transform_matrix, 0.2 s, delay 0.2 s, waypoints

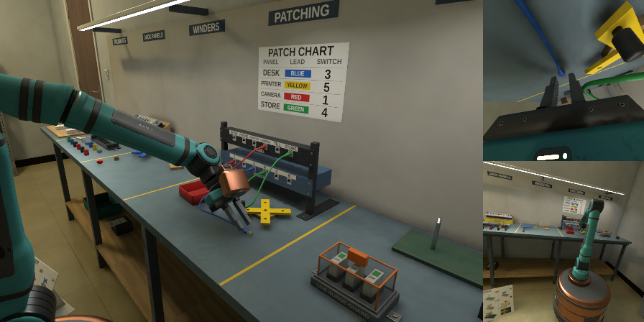R 243 -569 849, -40 -58 -71, 71 -69 16, 21. Base. Camera -508 -619 1284, 95 7 -31, 7 -100 0
matrix: 0.581 0.710 -0.399 0.243 0.438 -0.685 -0.582 -0.569 -0.686 0.164 -0.709 0.849; gripper: 0.021
base: 0.000 0.000 0.000

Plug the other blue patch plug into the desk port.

matrix: 0.577 0.713 -0.398 0.243 0.443 -0.683 -0.581 -0.570 -0.686 0.159 -0.710 0.839
base: -0.001 0.000 0.000
